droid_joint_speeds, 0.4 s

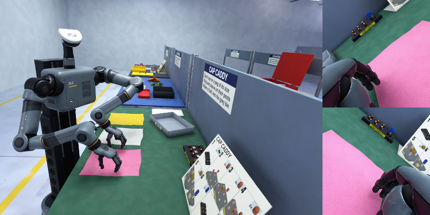R joints 2 27 -15 121 30 -74 -2, 515 -193 39, 1 1 -100, 87 50 1, 55, tips 17 11 124, 27 83 125, 6 83 124, -16 83 121. L joints 81 29 -106 123 46 -97 149, 413 -15 37, 1 1 -100, -87 -50 -1, 55, tips 17 -11 124, 27 -83 125, 6 -82 125, -13 -40 67. Torso joints 667. Base. Camera 1086 -833 665, -40 86 -33, 90 44 6

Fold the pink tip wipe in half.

[-0.02, -0.01, -0.02, -0.05, -0.01, 0.06, -0.02, 0.42, 0.000, 0.000, 0.000, 0.000, 0.000, 0.000, 0.000, 0.000, 0.000, 0.000, 0.000, 0.000, -0.04, -0.03, -0.05, -0.05, -0.05, 0.03, 0.02, 0.43, 0.000, 0.000, 0.000, 0.000, 0.000, 0.000, 0.000, 0.000, 0.000, 0.000, 0.000, 0.000, 0.001, 0.000, 0.000, 0.000]
